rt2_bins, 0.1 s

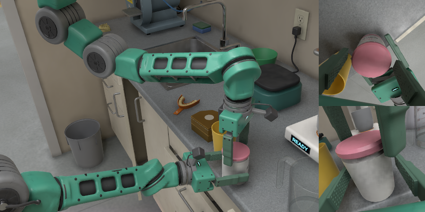R 453 30 43, 94 31 -14, 31 -95 0, 86. L 449 28 98, 0 0 -100, -50 -87 0, 89. Base. Camera 350 -695 709, -11 84 -54, 99 7 -9

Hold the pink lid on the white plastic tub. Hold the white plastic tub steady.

0 128 128 128 128 128 128 101 128 128 128 128 128 128 96 128 128 128
